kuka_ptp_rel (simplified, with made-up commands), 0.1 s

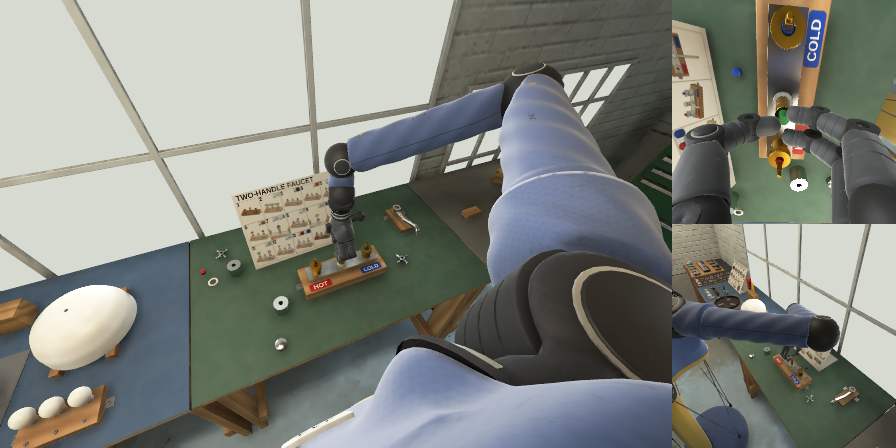R joints 97 62 -119 121 -69 -8 -21, 578 -387 131, -2 1 -100, -98 21 2, 3, tips 0 -15 158, 15 12 160, -15 9 159. Torso joints 879. Base. Camera 123 -55 847, 58 -40 -71, -57 -82 0

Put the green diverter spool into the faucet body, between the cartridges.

PTP_REL {A1 -0.19, A2 0.06, A3 -0.05, A4 -0.10, A5 0.16, A6 -0.15, A7 -0.18}
GRIP(0.0)
